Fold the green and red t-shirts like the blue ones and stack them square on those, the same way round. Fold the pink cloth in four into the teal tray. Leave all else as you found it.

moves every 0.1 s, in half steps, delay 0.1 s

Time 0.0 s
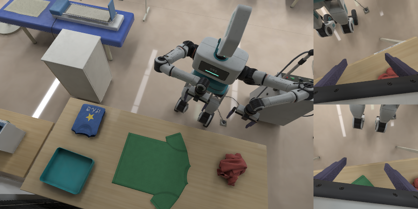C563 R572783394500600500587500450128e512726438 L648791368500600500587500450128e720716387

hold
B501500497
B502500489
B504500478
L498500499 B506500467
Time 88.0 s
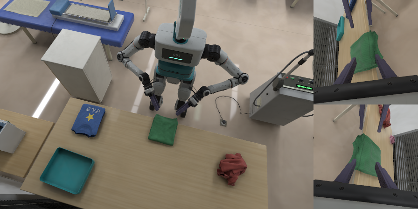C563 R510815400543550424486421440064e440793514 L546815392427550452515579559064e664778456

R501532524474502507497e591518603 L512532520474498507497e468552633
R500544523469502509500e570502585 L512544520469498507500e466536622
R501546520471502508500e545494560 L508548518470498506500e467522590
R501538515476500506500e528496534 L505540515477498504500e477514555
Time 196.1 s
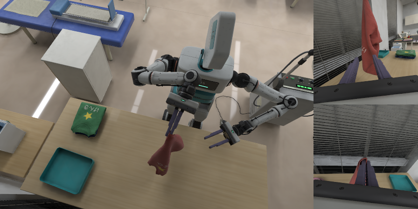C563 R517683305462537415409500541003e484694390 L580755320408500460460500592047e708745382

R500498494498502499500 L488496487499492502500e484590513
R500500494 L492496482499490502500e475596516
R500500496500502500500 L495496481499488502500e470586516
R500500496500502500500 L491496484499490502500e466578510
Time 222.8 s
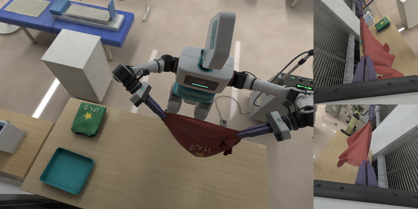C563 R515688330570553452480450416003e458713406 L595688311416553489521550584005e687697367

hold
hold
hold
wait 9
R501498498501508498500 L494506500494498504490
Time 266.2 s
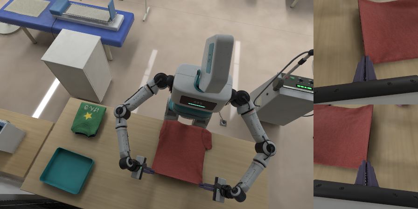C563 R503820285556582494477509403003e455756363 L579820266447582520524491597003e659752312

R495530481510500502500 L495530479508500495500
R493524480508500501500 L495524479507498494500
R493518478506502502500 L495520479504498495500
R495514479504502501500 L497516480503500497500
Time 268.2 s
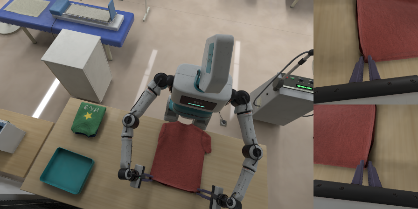C563 R501827276556583497477513404024e467757352 L578827258450583523523487596024e644754308

R497496486489500502500 L497496486488500504500
R490494477481500504500 L499496476481500505500
R484494470474500507500 L500494466474500507500
R483492472470500510500 L500490466470500506500
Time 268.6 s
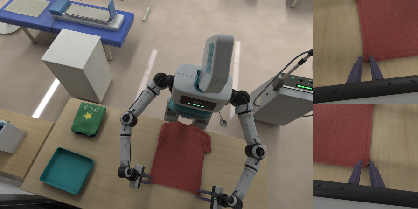C563 R499826271553584486477498403024e463757355 L577826252447584511524502597024e649754309

R485486477470500510504 L502486473471500504504
R490468488476502512500e460484536 L504468484472498500500
R493450497482504514506e459470534 L507450494476496495506
R497446503486502514500e468472528 L506446502481498495500
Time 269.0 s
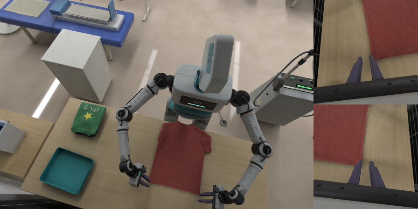C563 R496819268544584469477478405030e455754363 L578819248447584493523522595030e660751312

R500456506490502509500e477478521 L502456505487500495500
R500476504494500504500 L501476503494500498500
R499492502
L502502501500500500500
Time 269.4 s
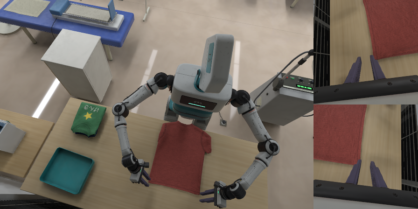C563 R496813269540585465477472407030e451751366 L578813249449585488523527593030e664747313

hold
L500500500
R499500504
R495498518501496503500 L498498499498504495500
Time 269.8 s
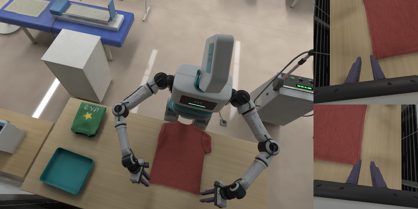C563 R496813269540585465478472407030e451751366 L578813249449585487523528593030e664747313

R491494535502492507500 L496494500494508489500
R486490554500488511500 L492490503491514486500
R484488569499482513500 L489490506488518480500
R485486573499480513500 L487490506487520478500
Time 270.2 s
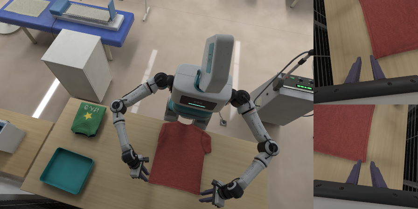C563 R493811280537587468488471405030e446748373 L577811250457589486535531589030e660745311

R485488573501480513503 L485490505487520478500
R488490570501480515500 L483492506487520478500
R491492569501482515504 L482494508487520478500
R491492567501482513500 L480492507487520478500
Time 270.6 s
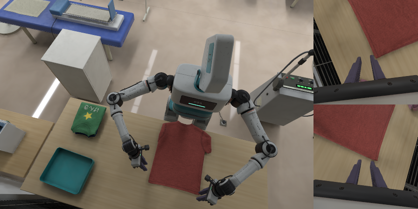C563 R490808296531591473505470405031e441745384 L573810251470594483553531579030e654741308

R494492566501480513504 L480492507485520477500
R495494562501480513500 L477494508487520478500e458472486
R496496561501480513500e490484532 L477496510487520478500e457476488
R499496559501480513500 L476496508487520478500
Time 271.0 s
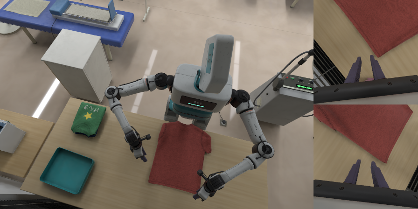C563 R489807310525594477522471407035e438742392 L569808253483596477569528566030e646736305

R499496558501482513500 L473496509487520478500
R501498554501482513500 L473496509487520478500
R501498552501482513503 L472496511487520478503
R504500551501480515500 L472496511487520478500
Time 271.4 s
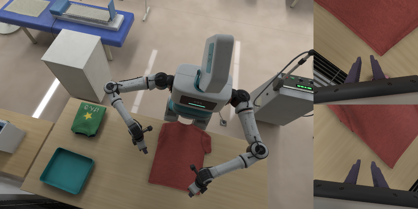C563 R489806322518596480538475411035e436740399 L563807255495595469583521552030e635733304

R505500549501480513500 L470498510487520478500
R507500548503480510500 L469500509486520482500
R512502547506478507500 L466498510487524484500
R519502546507476503500 L461498513489528489500
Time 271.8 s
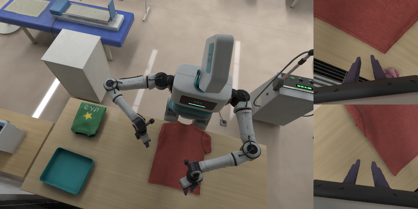C563 R491806333513598484553480418038e436739402 L556807257503591459593513536033e625731304

R521504545509476499500 L456502513490530494500
R524506543510476497500 L455504517490530494500
R528508543510474495500 L452504518490530494500
R531508542510474495500 L448504519490530494500
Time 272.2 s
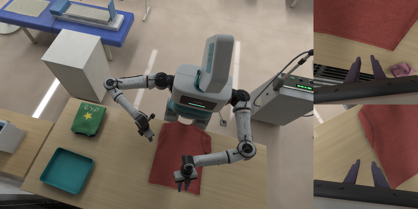C563 R496808342516598493568484428038e436739403 L546807261497588452599510513033e620731304

R534510541511476498500 L447508520490530494500
R535512537511476498500 L445508522490530494500
R538512536510474495500 L443508521490530494500
R536512533510474495500e504506472 L443510521490530494500
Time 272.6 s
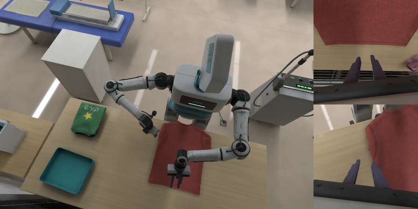C563 R504810351519598504580487441038e436741399 L534809265490584447599505489033e613731305

R533514530510474497500 L442510523491530495500
R530514527510476497500 L443510521490530494500
R528516528510476497500 L443512521490530494500
R525516525510476497500 L443512521490530494500
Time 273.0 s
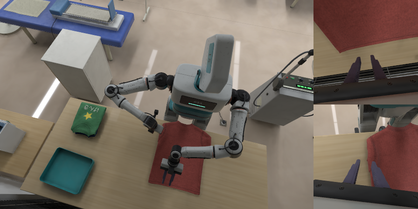C563 R511813357519597515590490457038e438743392 L521811270482580443594498467033e605733308

R523518519510478497500 L445514522491526496500
R520520516507482498500 L445520522492520499500
R516524515504488500500 L445526522494514500500
R513528511502490501500 L445530520495512502500
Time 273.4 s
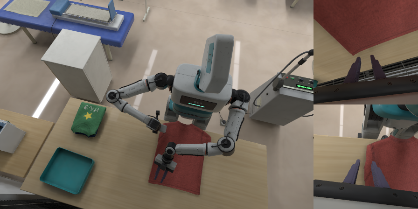C563 R515818361517596523595491469038e440747386 L509816274475577442588494453033e596736311

R512530509502492501500 L448532519495512502500
R510524506502494501500 L458528514497510503500
R506518502500496500500 L468522511497506501500
L483510506
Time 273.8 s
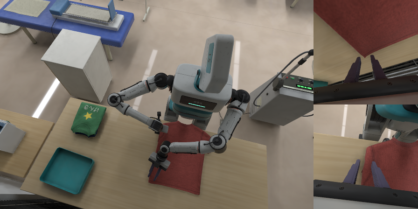C563 R517823362515596525596491474038e442751383 L499822278470575442584493447033e589742316

R502502501500498500500
R502500501
R500500500 L503500499
hold
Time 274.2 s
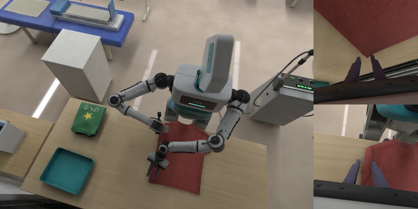C563 R517823362515596525596491475038e442751383 L499822278469575442584493447033e589742316

R500502500 L500504500
R500506500 L498506499
R500510500 L498510499
R500510500500500500497 L498512499
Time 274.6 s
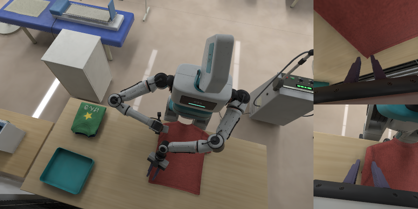C563 R517825362515596525596491474038e442751383 L499823278469575442584493447033e588743316

R501512498 L498514499
R501512498 L498514499
R502512501 L496514500
R502512501 L496514500
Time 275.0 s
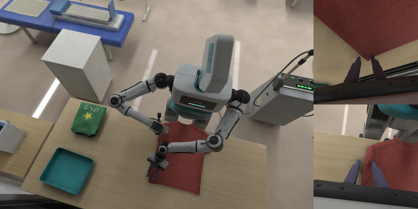C563 R517827362515596525596491475035e443752383 L498826278470575442584493447033e587745317

R500510500 L498510499
R500508500500500500492 L500508500500500500493
R503504499 L503504499
R504502500500500500493 L505502498500500500486
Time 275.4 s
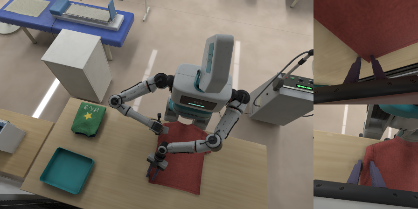C563 R518829362515596525596491474027e443753383 L498828278469575442584493447026e587746318

R505502498 L506502496
R505502498499500502490 L506502496500500500492
R507502498500500500490 L506502496
R504502500500500500497 L506502496500500500497
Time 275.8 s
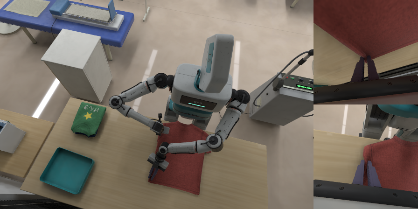C563 R519829362515596525596491475011e444754381 L499828277469575442584493447011e588746317

R504502500 L506502496
R505502498500500500495 L504502495502500501495
R507502498 L506502496
R505502498 L506502496
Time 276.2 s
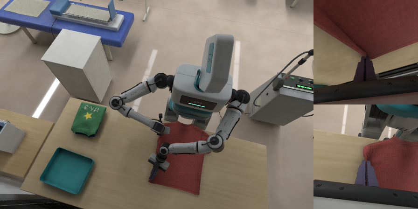C563 R520828361515596524596491475004e444754380 L500828276469575442584494447003e589745316

hold
R502502501
hold
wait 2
R503492499501500503500 L503490499
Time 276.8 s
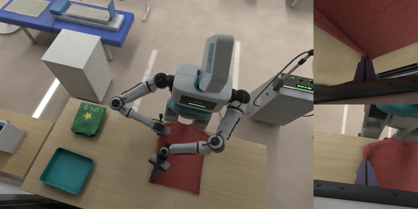C563 R521828361515596524596491474004e444754380 L501828276469575442584494447003e590745316

R504482500e505488482 L503476497501502503500
R507474498502498505500 L508470497
R511470498502498505500 L512470496503502503500
R521470495502498505500 L519472495503502503500
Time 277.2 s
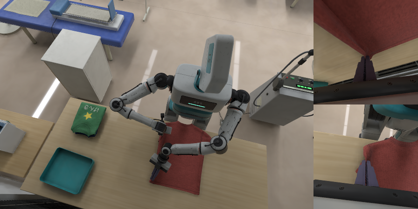C563 R522823361512596526597495475004e446752375 L502822276467575443584496446003e594741313

R528472494504498506500 L529474492504502506500
R533476491504498506500 L535478492504502506500
R540480490504498506500 L542482491504502506500
R545488489502498507500 L547488488
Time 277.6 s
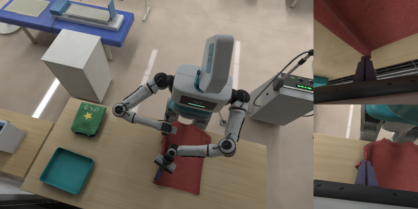C563 R529818359507596528597500476004e453752364 L510817274463575446583501444003e604737308

R547494488502498507500 L550496487504502506500
R545504489502498505500 L547506488504502506500
R542510491502498505500 L545512489504502506500
R536516490502498505500 L538520491
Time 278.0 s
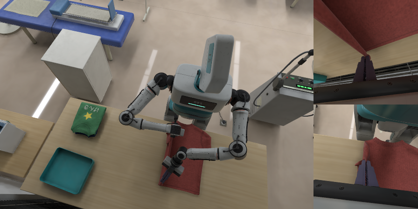C563 R539818357502595530597505478004e465754353 L520818271459575449582506443003e617736305

R531520493502498505500 L533524491503502503500
R521524495502498505500 L524524494504502506500
R515524495502498505500 L517524496
R510522497502498505500 L509522499501500503500
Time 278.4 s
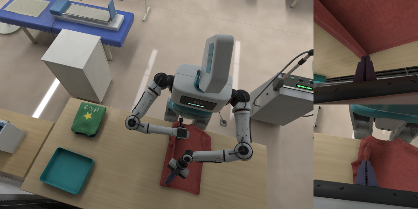C563 R545823356497595532597510480004e472757348 L526823270456575451581510442003e623739304

R504518500 L504520500501500503500
R502510501499500502500 L503512499501502503500
hold
hold
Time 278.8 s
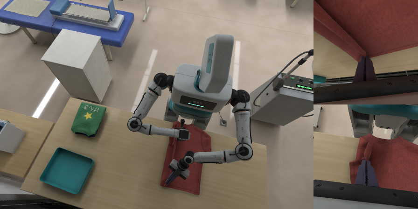C563 R545826356496595532597511480004e474759347 L527826270454574451581512442003e625741304

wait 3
R500500500500500500510 L498500499500500500510
R500500500500500500504 L498500499500500500504
R500500500502500501509 L501500498500500500510
R503498499 L503498497
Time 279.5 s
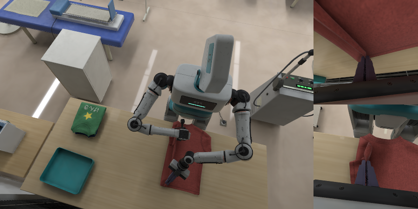C563 R545825356496595532597511480004e474759347 L526826270454575451581512442013e624741304

R505496498500500500518 L505498498500500500508
R508496497 L508498497
R511498498500500500507 L510498495
R517498496499500497500 L515498495499496497500
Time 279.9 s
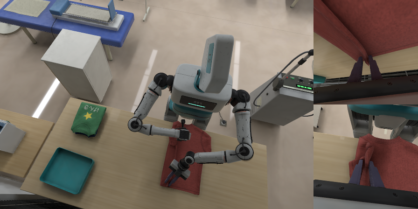C563 R546825355496594533597511480023e476758346 L528825269454575451581512442021e626741304

R524498494498502493500 L519500495498492495500
R528500494497504490500 L523500492498490493500
R533500493497504490500 L530500490498490493500
R531498493498502489500 L536500490497490490500
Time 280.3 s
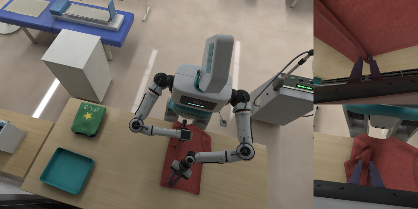C563 R553825354502595531597505478023e477760346 L533825267461576448585507447021e626740304

R524498494498502489503 L538500489497490490504
R513494494497504492500 L541494492501488492500
R504488495496502494504 L546486496507486494506
R497478492495502496500 L552474499508486495500
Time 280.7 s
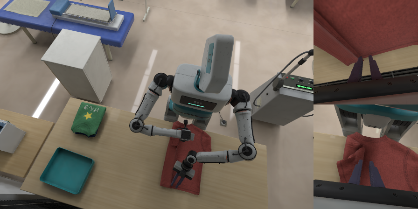C563 R556823353508595529597499476023e476760347 L541824266470578445589502454021e630737304

R491468490495502496500 L558464501509488493508
R487460489498502495500 L562454505509488493500
R483454487498500495503 L566446506508486495500
R483460489497500497500 L560452506508488495500
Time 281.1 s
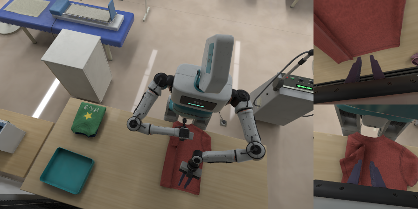C563 R554816350512596526597495475030e472756348 L554815266478582448593501463029e639728304

R483468494 L545462505506492496500
R491482496 L525478503503496497500
R496494499500500500500
L500500500
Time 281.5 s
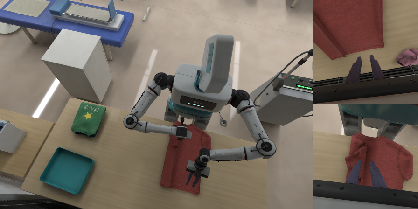C563 R551810349513596525597493475030e469753348 L562808267483585450595500468029e644724305

hold
R500500500 L502500501
R491500501498500495500 L516498504503498499500
R480500503495502490500 L533494508507498498503
R466500504493502484500 L555488519513498499500
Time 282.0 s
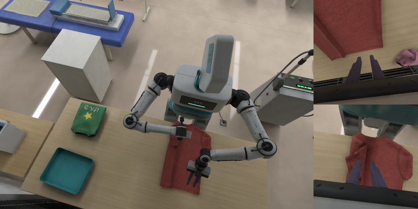C563 R550810349516596524596491475030e465753352 L565808268484586451595500468029e647723306

R455500504491502479500 L574486526518496498505
R454500504488502476500 L580486533518494498500
R455500504488502476500 L578488536519496496500e568482530
R460498504490500477500 L577492540520496497500e562484533
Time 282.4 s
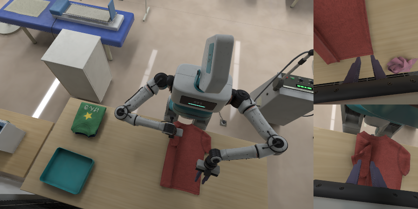C563 R541810350531594516593473475030e449754371 L580805274485591461596503471034e662720312

R464498505490500477500 L574494541520496497500
R470500506490502477500 L572498547521496495500
R474502505490502477500 L568500552523496496503
R475508503490500475500 L568504558525498497500
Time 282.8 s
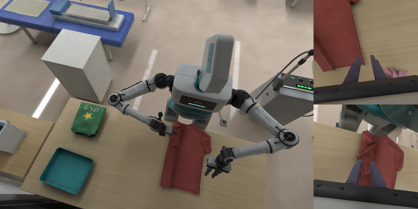C563 R533810351548587508586455477030e439751392 L596804284488596475596505474034e676719320

R477516504491498473500 L569504565525500497500
R480526503491500473500 L568506573527500496500
R481532504490500475497 L566506574527500496500
R483534504490498475500 L561508575527500496500
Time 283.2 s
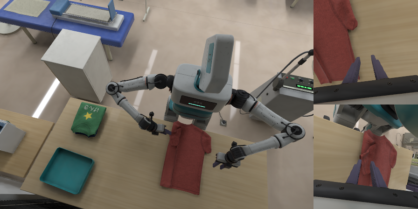C563 R528814352564576503575437481030e437748407 L611805299490599494597508476037e688723330

R486534503489498474500 L556508573527500496500e532508538
R492528499490500477500 L545508562525500497500
R498520499494500483500 L534506552522500498500
R507514498495498490500 L528508545516500498500
